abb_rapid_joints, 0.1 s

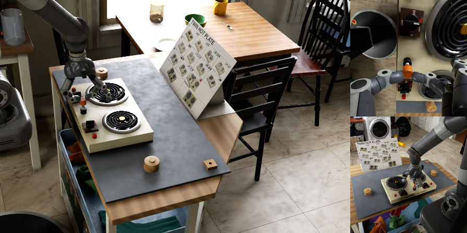R joints -7 -1 8 139 -23 49 11, 385 51 996, 4 -12 -99, 100 -1 5, 16, tips 0 -22 158, 30 100 175, 0 17 160, -30 95 176. Torso joints 763. Base. Camera -41 -1405 2050, 40 70 -59, 89 -45 8
MoveAbsJ [-7.2,-1.1,7.6,139.2,-23.4,48.6,11.0], vmax, fine, tool0;
g_MoveTo 15.8;
Set_thumb [0.0,-22.2,158.4];
Set_index [30.3,100.0,174.5];
Set_middle [0.0,16.8,160.1];
Set_ring [-30.3,94.8,175.7];
Set_torso [763.5];
Set_base [0.0,0.0,0.0];

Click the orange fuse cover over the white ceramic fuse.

MoveAbsJ [-7.4,-0.4,7.8,138.7,-23.7,49.0,11.3], vmax, fine, tool0;
g_MoveTo 0.9;
Set_thumb [0.0,-10.0,151.8];
Set_index [30.3,99.6,174.7];
Set_middle [0.0,-1.8,149.5];
Set_ring [-30.3,95.3,175.9];
